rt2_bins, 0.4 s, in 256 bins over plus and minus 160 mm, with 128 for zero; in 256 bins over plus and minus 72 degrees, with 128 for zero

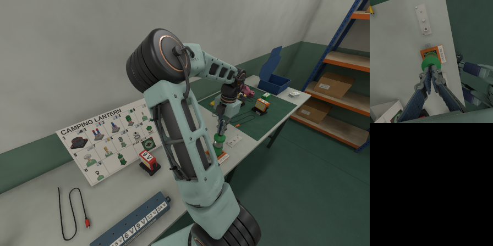R 398 -258 191, 0 -1 -100, -96 -29 0, 4. Base. Camera -2 103 690, 69 -28 -66, -38 -92 0

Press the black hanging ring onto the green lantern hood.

0 128 128 130 128 128 128 255 128 128 128
